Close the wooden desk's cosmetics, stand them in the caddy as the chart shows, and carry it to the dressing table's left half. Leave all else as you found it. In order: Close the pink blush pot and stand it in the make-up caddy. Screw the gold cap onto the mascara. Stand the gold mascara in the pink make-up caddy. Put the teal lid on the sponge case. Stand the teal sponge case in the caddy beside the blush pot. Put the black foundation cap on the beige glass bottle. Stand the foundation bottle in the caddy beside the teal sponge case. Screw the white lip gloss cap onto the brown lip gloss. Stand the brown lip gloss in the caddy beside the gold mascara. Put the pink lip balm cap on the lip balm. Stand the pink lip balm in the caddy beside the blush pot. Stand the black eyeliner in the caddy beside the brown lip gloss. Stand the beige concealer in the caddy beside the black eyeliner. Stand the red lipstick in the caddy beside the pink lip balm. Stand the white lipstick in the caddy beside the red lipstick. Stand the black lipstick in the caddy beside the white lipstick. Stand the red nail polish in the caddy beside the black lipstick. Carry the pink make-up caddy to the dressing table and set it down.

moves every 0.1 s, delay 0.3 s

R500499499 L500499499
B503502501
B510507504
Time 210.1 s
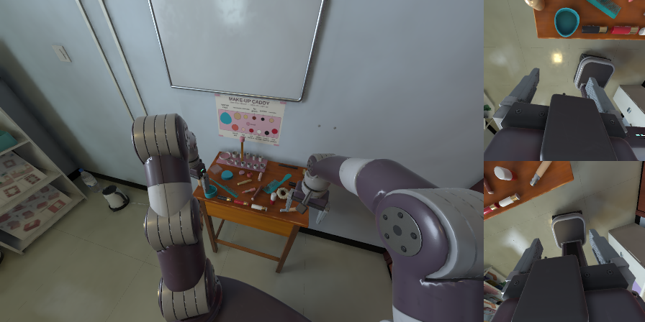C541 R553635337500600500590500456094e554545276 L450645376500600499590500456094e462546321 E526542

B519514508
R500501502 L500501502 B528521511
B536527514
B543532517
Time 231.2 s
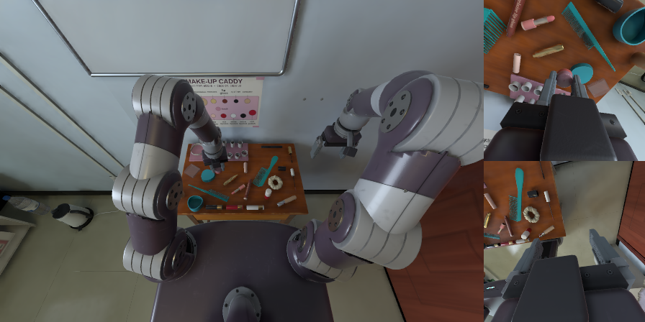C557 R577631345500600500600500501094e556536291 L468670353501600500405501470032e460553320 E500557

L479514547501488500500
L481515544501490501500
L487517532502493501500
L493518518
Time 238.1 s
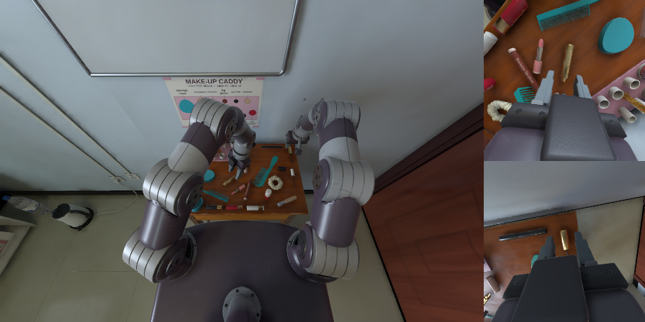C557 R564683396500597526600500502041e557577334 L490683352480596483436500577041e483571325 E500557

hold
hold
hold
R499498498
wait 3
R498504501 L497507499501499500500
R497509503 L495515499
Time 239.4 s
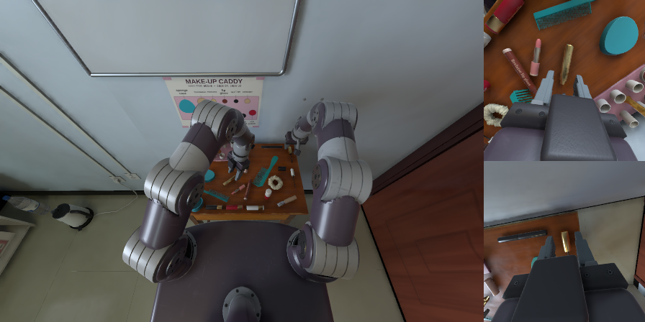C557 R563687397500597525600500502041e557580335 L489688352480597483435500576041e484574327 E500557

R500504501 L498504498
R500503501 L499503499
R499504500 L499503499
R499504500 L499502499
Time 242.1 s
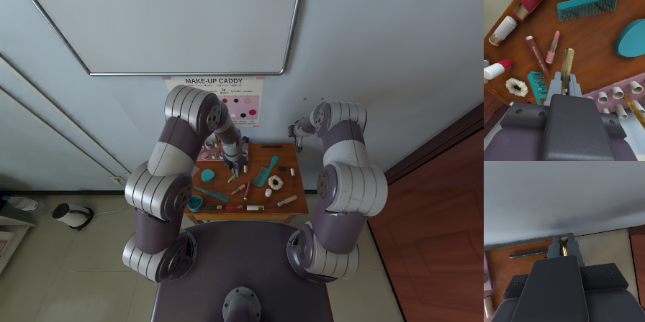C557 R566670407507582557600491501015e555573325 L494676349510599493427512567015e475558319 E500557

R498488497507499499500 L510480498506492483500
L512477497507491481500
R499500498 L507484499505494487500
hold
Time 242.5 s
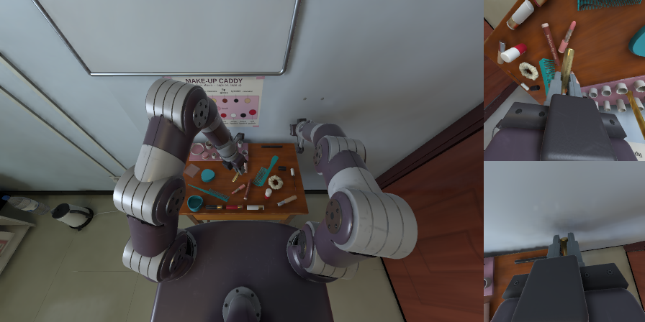C557 R566659407508567574599487501015e553583307 L497669349529596502424522561015e470553316 E500557

L501499500
hold
R500499499501500500500
hold
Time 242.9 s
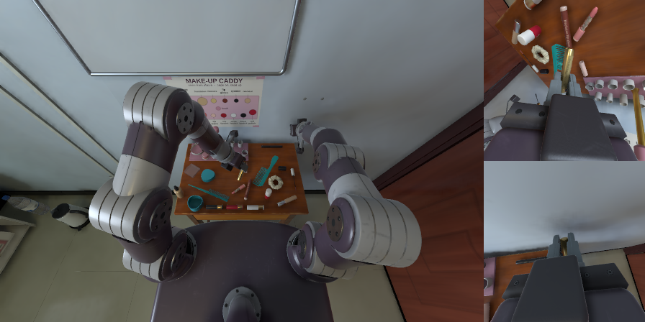C557 R566658407509566575599486500015e553583305 L501663348545588512424532557015e465550310 E500557

R499499498500500500500 L501497491499499496500
R499499499 L506494479497498488500
L509491471499496483500
L509489470503494482500
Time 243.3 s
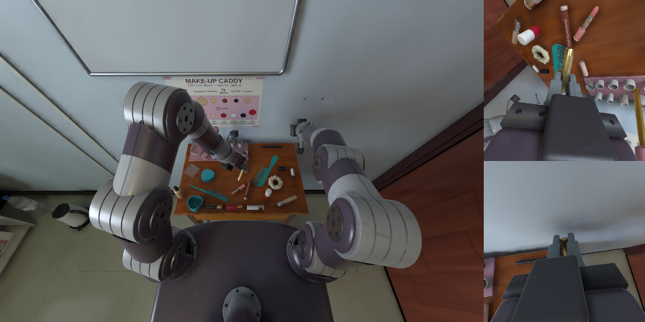C557 R566658407509566575599486500015e553584305 L501663348546588511424532556015e465550309 E500557

L508489472507492485500
L508490473509490488500
L505493480508491492500
R500499499 L501497491505495497500
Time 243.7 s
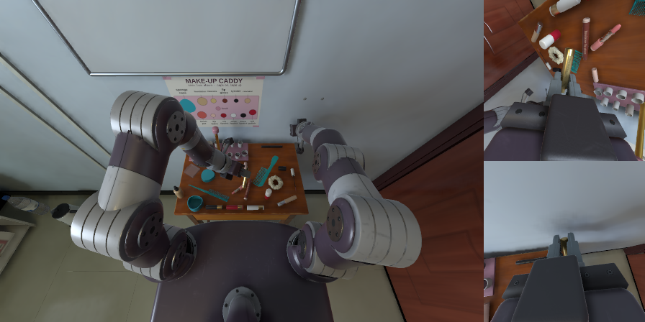C557 R566658407509566575599487500015e553584305 L505659336564575517429549552015e461551300 E500557

hold
hold
hold
R485491485504502494500
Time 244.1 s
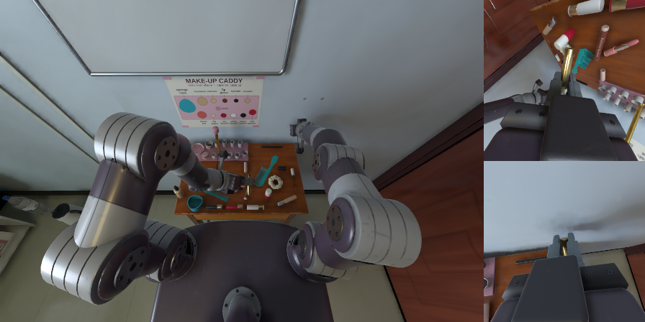C557 R566658407509566575599487500015e553584306 L507657330568567531429550549015e461552293 E500557

R469483471509502489500
R462479465512498490500
R460480466513493495500
R459481468513488501500
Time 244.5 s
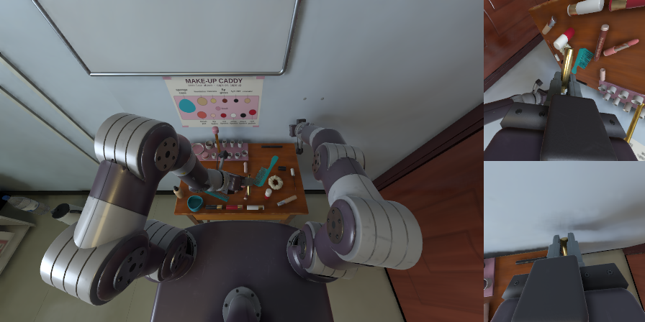C557 R564657404512564576599483499015e551580304 L507657330568567531429550549015e461552293 E500557

R459482470513484507500
R459484471510481513500
R460485472507479516500
R463486474504479518500
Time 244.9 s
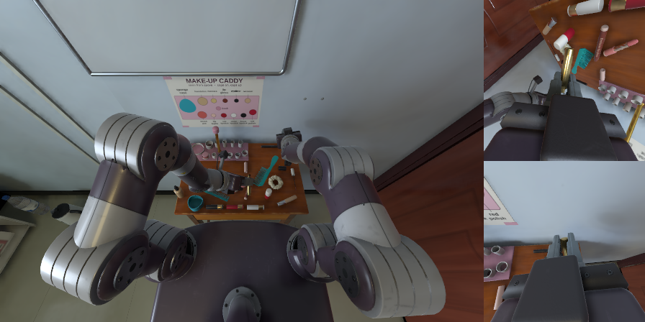C557 R546648389506545589597476505015e545567293 L507657330568567531429550549015e461552293 E500557

R466488475501479520500
R468488475499479521500
R470489475496480522500
R471489476494480522500
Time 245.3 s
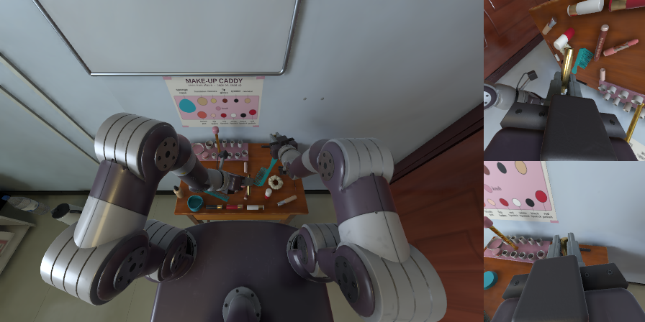C557 R530642377471535589595498532015e547561292 L507657330568567531429550549015e461552293 E500557

R473489477493480522500
R474488478491481523500
R475488478489481523500
R477489477488481522500
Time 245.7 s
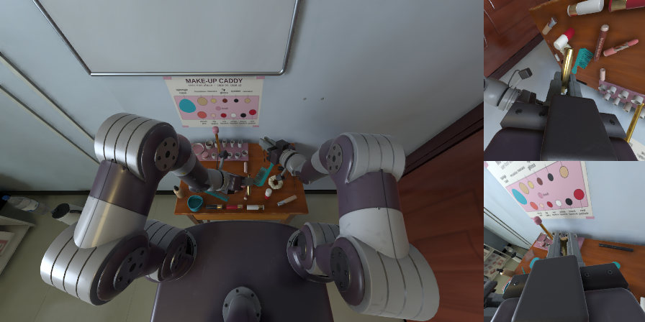C557 R517637367438526574578528556015e551561295 L507657330568567531429550549015e461552293 E500557

R479489479488483521500
R487493486492489513500
Re506496529
R499499498500499501500
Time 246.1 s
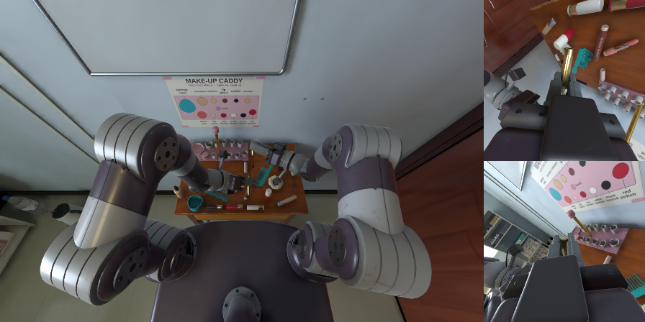C557 R507632357415512551547559565015e553563302 L507657330568567531429550549015e461552293 E500557

hold
hold
hold
hold
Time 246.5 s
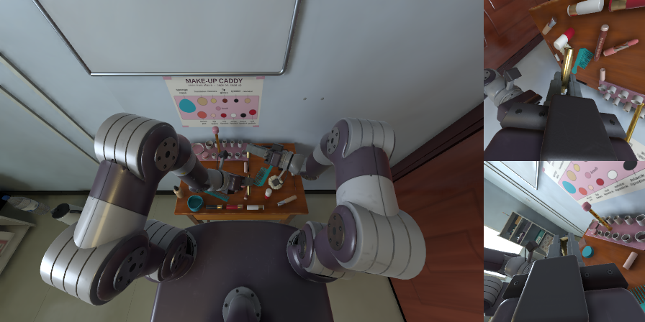C557 R505631355411507544538566565015e553564305 L507657330568567531429550549015e461552293 E500557

R500502497501499499500
R501504495501498498500
R501505494
R500505494
R499505494
R500504494
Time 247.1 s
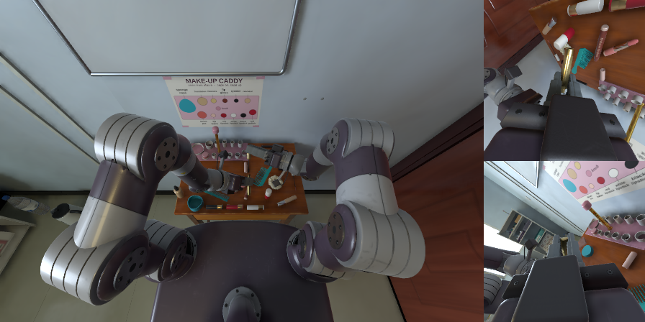C557 R505633354410508543538564567015e554564305 L507657330568567531429550549015e461552293 E500557

R500502496
hold
hold
R500505493
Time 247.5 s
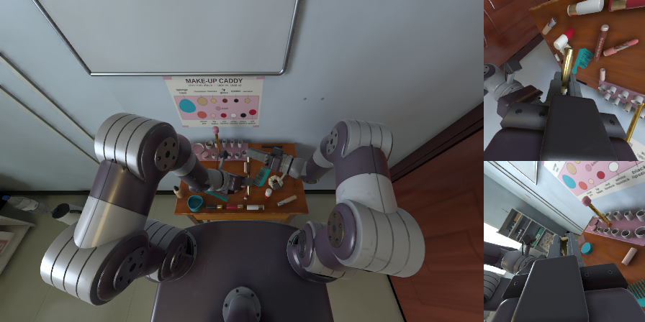C557 R505635352410508543538564567015e554565305 L507657330568567531429550549015e461552293 E500557

R500512487
R500514485
R500514485
R500511487
